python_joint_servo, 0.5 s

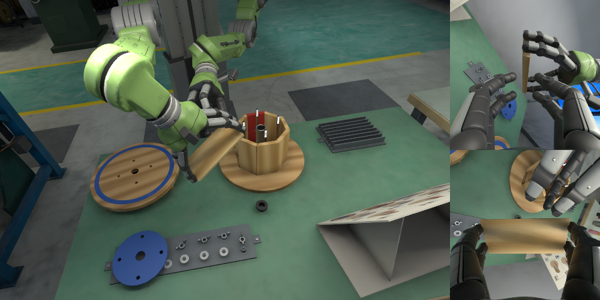R joints 13 49 30 22 152 145 21, 647 -215 283, -10 49 -86, -8 86 50, 126, tips 18 -76 145, 18 76 145, -18 76 145, -18 -76 145. L joints -48 -10 51 67 129 51 -2, 579 -194 295, 88 -35 -31, 10 -51 86, 28, tips 18 22 146, 18 -22 147, -18 -22 146, -18 22 147. Torso joints 803. Base. Camera 1041 -330 660, -68 25 -68, 42 90 -9
right.servo_j([0.233, 0.849, 0.532, 0.376, 2.649, 2.527, 0.370])
right.gripper.move(0.126)
right.move_thumb(0.018, -0.076, 0.145)
right.move_index(0.018, 0.076, 0.145)
right.move_middle(-0.018, 0.076, 0.145)
right.move_ring(-0.018, -0.076, 0.145)
left.servo_j([-0.833, -0.180, 0.884, 1.168, 2.260, 0.883, -0.029])
left.gripper.move(0.028)
left.move_thumb(0.018, 0.022, 0.146)
left.move_index(0.018, -0.022, 0.147)
left.move_middle(-0.018, -0.022, 0.146)
left.move_ring(-0.018, 0.022, 0.147)
torso.move(0.803)
base.move(0.000, 0.000, 0.000)

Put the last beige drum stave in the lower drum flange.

right.servo_j([0.233, 0.847, 0.533, 0.376, 2.649, 2.527, 0.370])
right.gripper.move(0.120)
right.move_thumb(0.018, -0.063, 0.149)
right.move_index(0.018, 0.059, 0.150)
right.move_middle(-0.018, 0.056, 0.151)
right.move_ring(-0.018, -0.057, 0.150)
left.servo_j([-0.805, -0.096, 0.827, 1.095, 2.277, 0.804, -0.003])
